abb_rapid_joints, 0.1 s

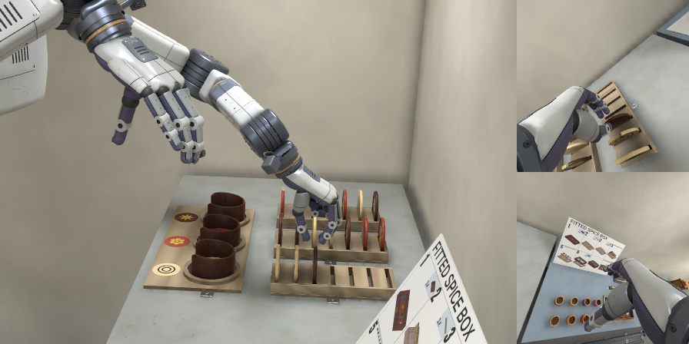R joints 74 46 -53 108 -124 95 -132, 587 -216 1216, 0 0 -100, 100 0 0, 96, tips 15 -12 123, 21 106 124, 4 106 125, -13 107 122, -28 104 102. L joints 50 40 -66 87 26 -70 71, 631 255 910, -1 1 -100, -93 -37 1, 15, tips 15 -32 124, 24 -62 125, 7 -62 125, -10 -40 66, -22 -39 59. Torso joints 819. Base. Camera 1105 -1005 1511, -40 85 -33, 90 44 2
T_ROB_R: MoveAbsJ [74.4,46.0,-52.8,107.6,-123.8,94.8,-131.6], vmax, fine, tool0;
T_ROB_R: g_MoveTo 96.0;
T_ROB_R: Set_thumb [15.0,-12.0,123.1];
T_ROB_R: Set_index [21.1,105.6,124.2];
T_ROB_R: Set_middle [4.0,106.3,125.3];
T_ROB_R: Set_ring [-12.5,106.7,121.6];
T_ROB_R: Set_little [-28.1,104.4,102.2];
T_ROB_L: MoveAbsJ [49.5,39.8,-66.1,86.6,25.6,-70.2,71.3], vmax, fine, tool0;
T_ROB_L: g_MoveTo 15.4;
T_ROB_L: Set_thumb [14.9,-31.6,124.2];
T_ROB_L: Set_index [24.1,-62.3,125.0];
T_ROB_L: Set_middle [6.6,-61.8,125.3];
T_ROB_L: Set_ring [-10.0,-40.4,65.9];
T_ROB_L: Set_little [-21.7,-39.1,59.2];
Set_torso [818.9];
Set_base [0.0,0.0,0.0];

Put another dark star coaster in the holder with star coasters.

T_ROB_R: MoveAbsJ [74.3,46.0,-52.8,107.6,-123.7,94.7,-131.6], vmax, fine, tool0;
T_ROB_L: MoveAbsJ [47.8,38.4,-66.3,83.5,23.5,-67.4,72.2], vmax, fine, tool0;
T_ROB_L: g_MoveTo 15.8;
T_ROB_L: Set_thumb [15.0,-31.3,124.3];
T_ROB_L: Set_middle [6.6,-62.5,124.8];
T_ROB_L: Set_ring [-10.0,-40.1,65.5];
T_ROB_L: Set_little [-21.5,-39.2,59.3];
